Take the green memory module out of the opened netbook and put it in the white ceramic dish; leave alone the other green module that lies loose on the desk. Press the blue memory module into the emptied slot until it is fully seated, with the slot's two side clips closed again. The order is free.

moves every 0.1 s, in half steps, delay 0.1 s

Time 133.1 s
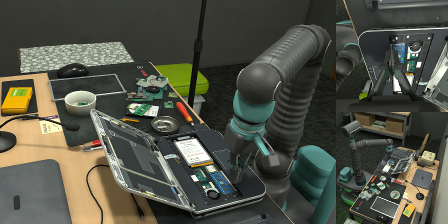C532 R546629396500600502407500462000e601578475

hold
R498502499
R492506497
R484510495
R478516493
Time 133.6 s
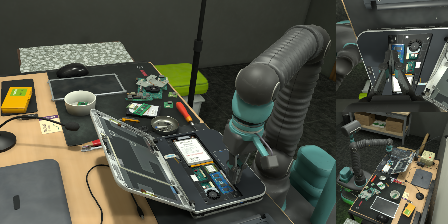C532 R545630395500600502407500462000e601578474

R478518490
R485516490
R494512494
R501506496
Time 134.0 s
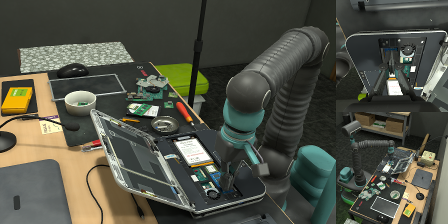C532 R542633394500600502407501462000e598578471

R502502494
hold
R501500498
hold
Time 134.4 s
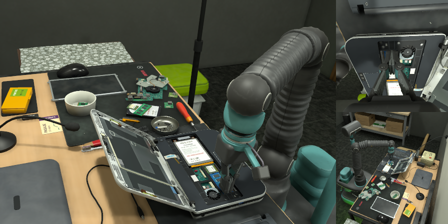C532 R542634393500600502407500462000e598578470

hold
R498500503
R498500506
hold
R499502502
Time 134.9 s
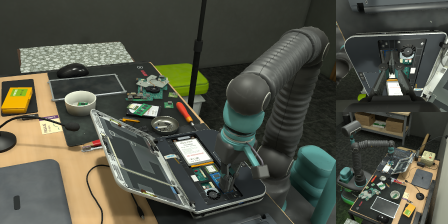C532 R542634393500600502407500462000e598578471

R499502497
R502502494
R503500495
hold
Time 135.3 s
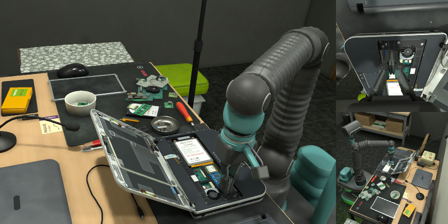C532 R542634393500600502407500463000e598578471

hold
R501502498
hold
R501504498
R500504500
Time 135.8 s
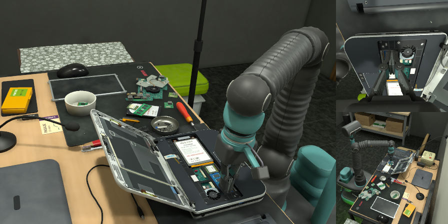C532 R542634393500600502407500462000e598578471

hold
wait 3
R501504503
hold
hold
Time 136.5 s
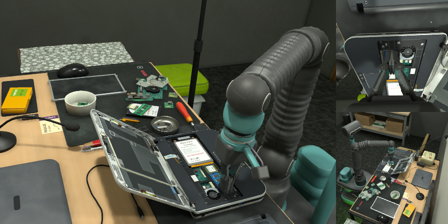C532 R542634393500600501407500462000e598578471

hold
R500502500
R500498500
R499494502
R502488504
R512482508
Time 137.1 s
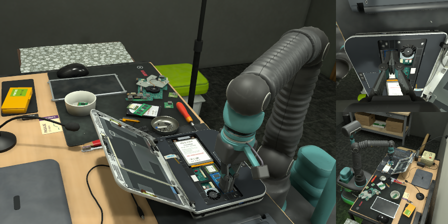C532 R542634393500600502407500462000e598578471

R521478512
R521482512
R518488509
R509494504
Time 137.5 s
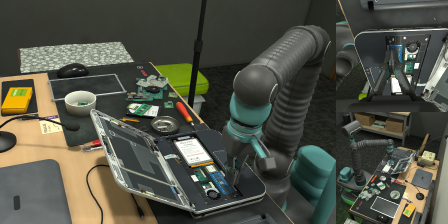C532 R545630395500600501407500462000e600578474

hold
hold
R491504503
R479510506
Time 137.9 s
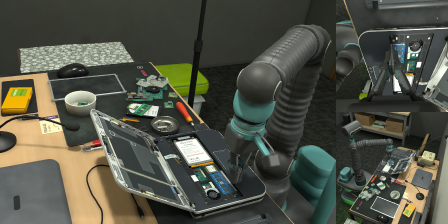C532 R546629396500600502407500462000e601578474

R474516507
R471518507
R479518506
R491516503
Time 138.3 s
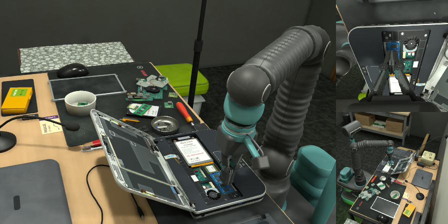C532 R542632397500600502407501462000e600578473

R499512502
R500512500
R500512500
R500518500
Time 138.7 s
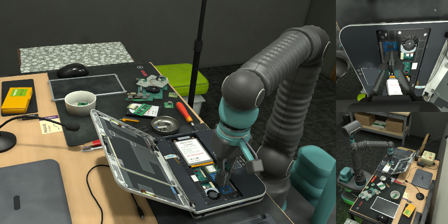C532 R540634397500600501407500462000e599578473

R502524501
R502528501
R502534501
R502538501
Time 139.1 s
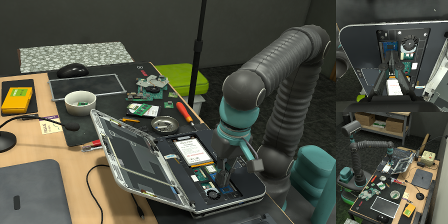C532 R540635398499600500407499462000e600578474

hold
hold
R500532500
R500526500
R500518500
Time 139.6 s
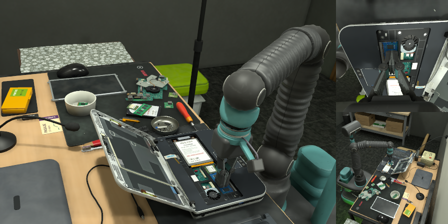C532 R540635398499600500407499462000e600578474

R502510501
R500502500
R501494498
R503488495
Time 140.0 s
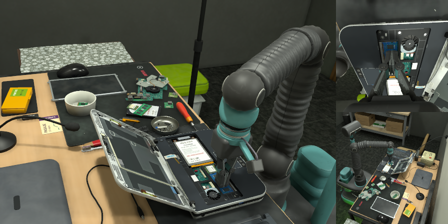C532 R540634398500600501407500462000e600578473

R504488493500500500507
R503492495
hold
hold
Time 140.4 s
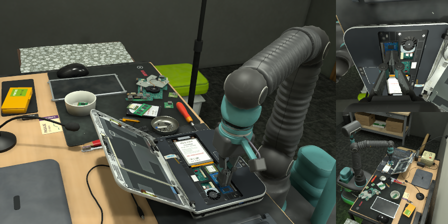C532 R541632396500600502407500462000e599578473

R500502500
R503504492
R507506486
R506508487
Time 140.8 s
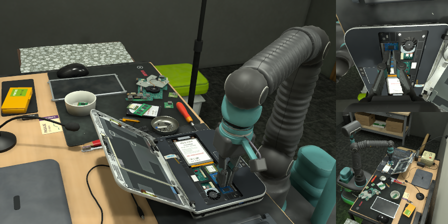C532 R541633396500600502407500462004e599578472

R506506492
R502504497
hold
hold
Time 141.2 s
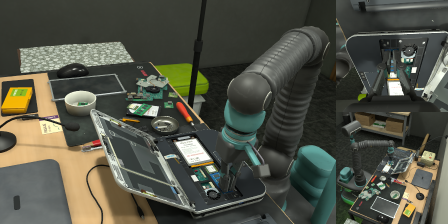C532 R542634394500600502407500462004e599578471

R500500500
hold
R501500496
R502500494
hold
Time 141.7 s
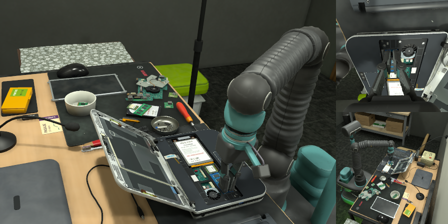C532 R542634393500600502407500462004e598578471

hold
R501502498
R501504498
R501506498
R500506500
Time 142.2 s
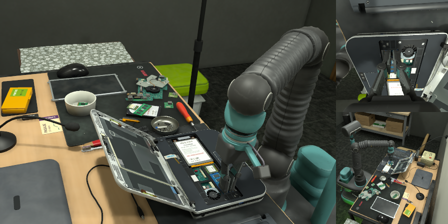C532 R542634393500600502407500463004e598578471

hold
hold
hold
R500506500
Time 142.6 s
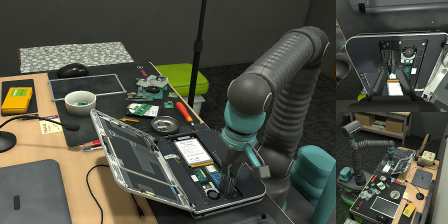C532 R542634393500600501407500462000e598578471

R499506502
hold
hold
hold
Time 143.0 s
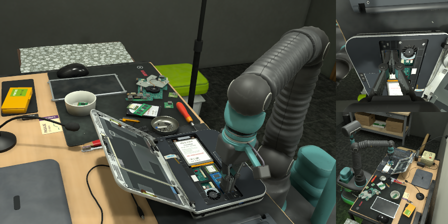C532 R542634393500600501407500462000e598578471

hold
hold
R499502502
R499500502
R499498502
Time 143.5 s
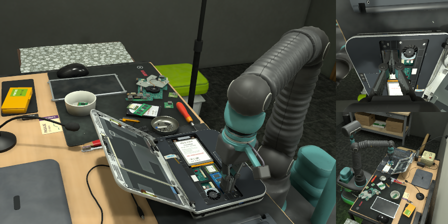C532 R543634393500600501407500462000e599578471

R501492503
R506484506501502503495
R512476510
R517478511500500500500
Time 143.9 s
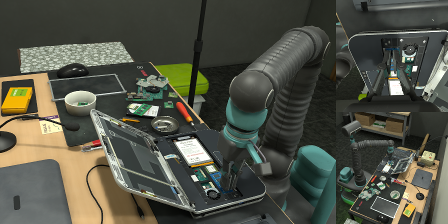C532 R543632394499600502407500463004e599578472

R518484509
R514492504
hold
R500500500
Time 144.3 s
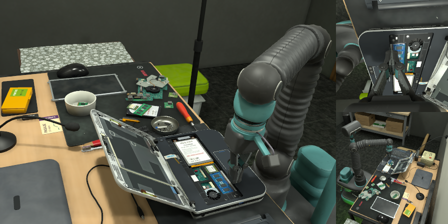C532 R546629396499600502407500463000e601578475

hold
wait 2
R492506497
R484512495
R478516490
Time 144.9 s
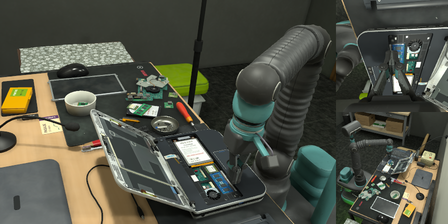C532 R545630395499600502407500463000e601578474

R478518490
R484518492
R493512496
R499506497
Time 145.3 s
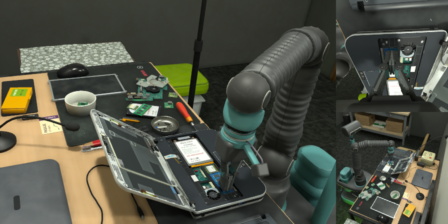C532 R542633394500600502407500463000e598578471

R502502497
R502500497
R501500496
hold
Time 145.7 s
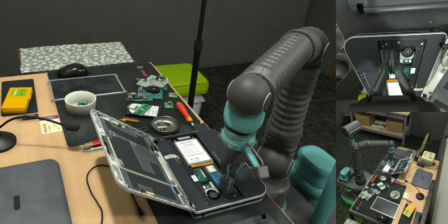C532 R542634393499600502407500463000e598578471

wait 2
R501502498
R501504498
R500506500
R500506500
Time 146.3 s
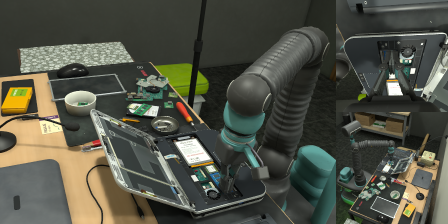C532 R542634393499600502407500463000e598578471

hold
hold
R499506502
hold
hold
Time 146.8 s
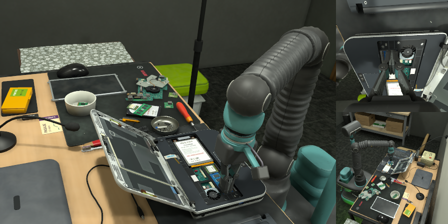C532 R542634393499600501407500463000e598578471

hold
hold
hold
R499504504
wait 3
R499500502
R501492503
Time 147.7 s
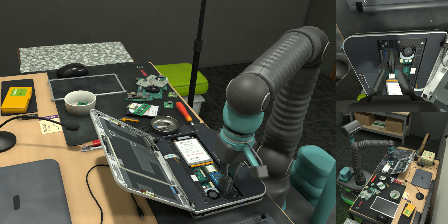C532 R542634393499600501407500463000e598578471

R508482506
R518476509
R521478512
R522482510
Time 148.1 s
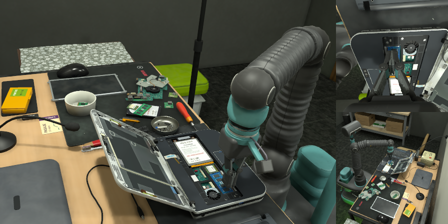C532 R543631394499600502407500463000e599578472

hold
R505498503
hold
hold
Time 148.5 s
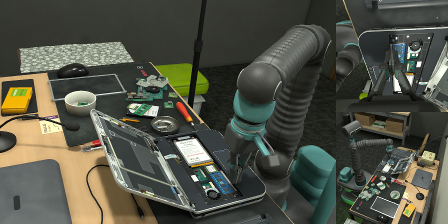C532 R546629396499600502407500463000e601578475

R493504496
R484510492
R478518490
R477520492
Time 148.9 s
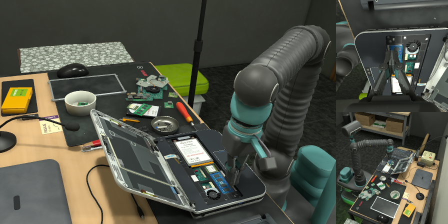C532 R544631395499600502407500463000e600578474

R484516495
R493512496
R501506496
R502504494
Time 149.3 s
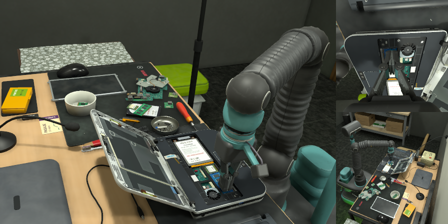C532 R542634394500600502407500463000e598578471

hold
R502500497
hold
hold
R501502498
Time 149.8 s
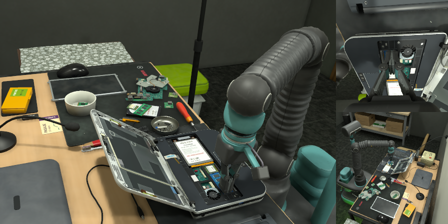C532 R542634393499600502407500463000e598578471

R501504498
R500506500
R500506500
R499508502
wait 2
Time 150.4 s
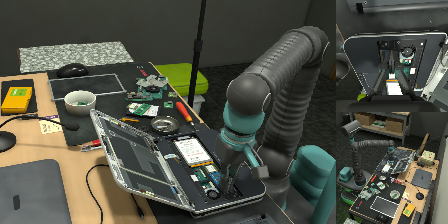C532 R542634393499600501407500463000e598578471

hold
hold
R499506502
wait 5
R499506504
hold
hold
R499506502
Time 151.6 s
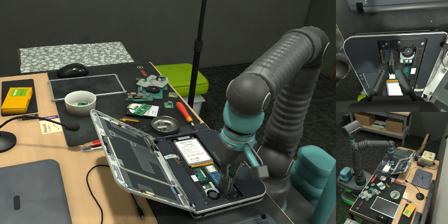C532 R542634393499600501407500463000e598578471

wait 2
R499500502
R499496502
R499492504
R501488506500500500513
hold
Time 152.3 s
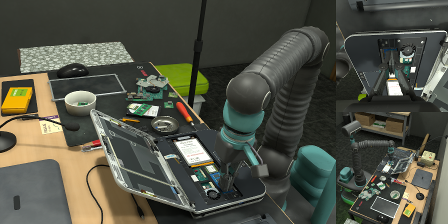C532 R542633394499600502407500463000e598578471

hold
hold
hold
hold
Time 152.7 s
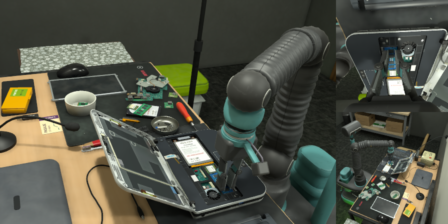C532 R542633394499600502407500463013e599578472

hold
R503500502502498497500
R506502502502496494500
R506504499502496494500
R504506501
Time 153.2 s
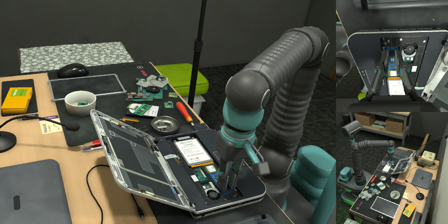C532 R543633394502600502408503461013e598578471

R503504499
hold
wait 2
R501500498
R501500496
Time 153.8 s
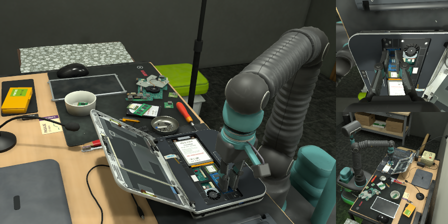C532 R543634394503600503408504461013e598578471

R501500496
R501502496
hold
hold
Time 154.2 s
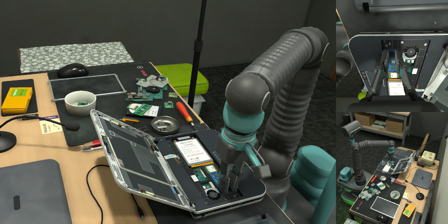C532 R543634394503600503408504461013e598578470

R501504498
R500506500
hold
R499506502
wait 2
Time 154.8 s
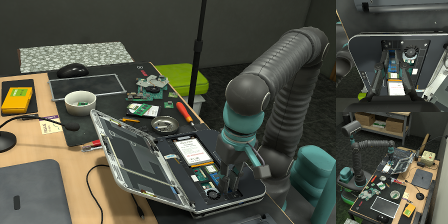C532 R543634394503600503408503461013e598578470

hold
hold
R499504502
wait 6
R499504504
hold
hold
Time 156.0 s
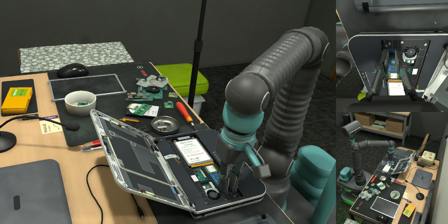C532 R543634394503600502408503461013e598578471

R499506502
hold
hold
R499498502
R499492502503500499540
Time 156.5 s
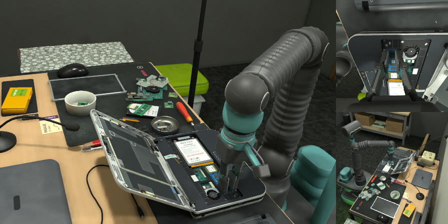C532 R543634394503600503408504461013e598578471

R501478506502500501540
R504462508499500502540
R508442510499502502540
R508432510499502502530
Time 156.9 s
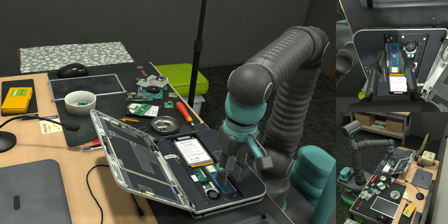C532 R544628395502600503408503461040e598578471

R509430508498502503500
R509438508499502504500
R506456506501502503500
R502472504499502502500
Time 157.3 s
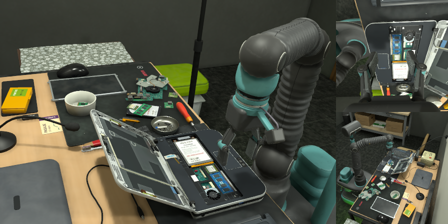C532 R545614397500600502407500462060e600578473

R501488503
hold
hold
hold
